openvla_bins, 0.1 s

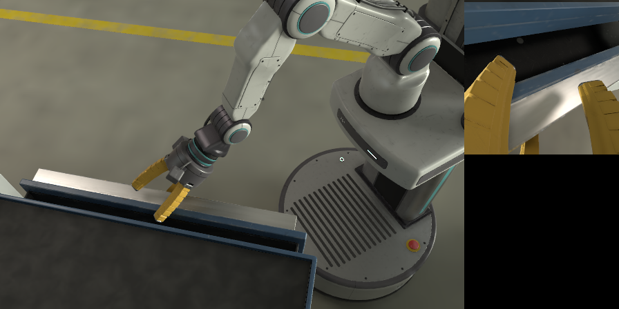R -167 97 948, -68 64 36, -73 -64 -24, 71. Camera 1761, -6 -54 -84

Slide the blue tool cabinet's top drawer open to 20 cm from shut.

128 128 128 128 128 128 156
